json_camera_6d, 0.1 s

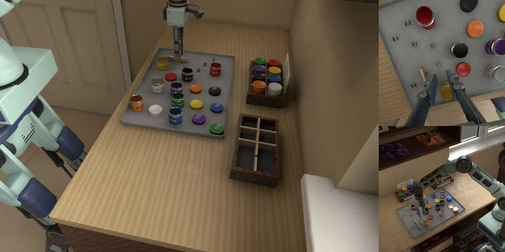R -41 -289 1104, -1 72 69, -19 67 -71, 26. Base. Camera 637, 3 -73 -69
{"arm": {"position": [-0.041, -0.289, 1.104], "rotation": [0.981, 0.140, -0.133, -0.193, 0.675, -0.713], "gripper": 0.026}, "base": [0.000, 0.000, 0.000]}

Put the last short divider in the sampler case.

{"arm": {"position": [-0.069, -0.319, 1.137], "rotation": [0.981, 0.141, -0.130, -0.192, 0.676, -0.711], "gripper": 0.026}, "base": [0.000, 0.000, 0.000]}
